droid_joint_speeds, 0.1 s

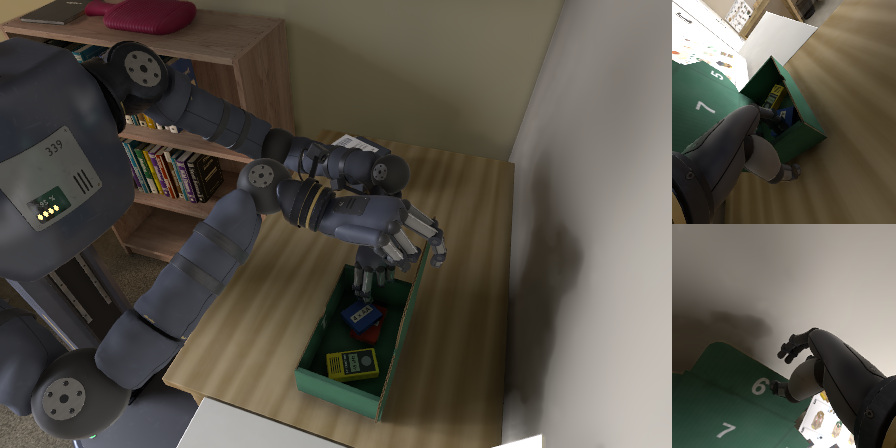R joints 69 -2 -66 88 -8 -80 66, 653 123 1082, 67 7 -74, 74 7 67, 36, tips 15 21 125, 24 73 125, 6 72 125, -10 40 66, -21 39 59. L joints 33 36 -21 85 78 -85 -67, 550 238 829, 11 -4 -99, -11 99 -5, 59, tips 15 -9 124, 24 -83 125, 6 -83 125, -10 -40 66, -22 -39 60. Torso joints 661. Base. Camera 718 -240 1505, -32 63 -71, 89 45 -1

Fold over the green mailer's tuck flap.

[-0.05, -0.02, -0.03, -0.02, -0.08, -0.02, 0.05, 0.64, 0.000, 0.030, 0.000, 0.001, -0.028, 0.007, 0.002, -0.023, -0.002, 0.000, 0.000, 0.000, 0.000, 0.000, 0.000, -0.02, -0.01, -0.01, -0.02, -0.01, 0.03, -0.02, 0.40, 0.000, -0.031, 0.000, 0.000, 0.022, -0.001, 0.000, 0.026, 0.000, 0.000, 0.000, 0.000, 0.000, 0.000, 0.000, -0.001, 0.000, 0.000, 0.00]
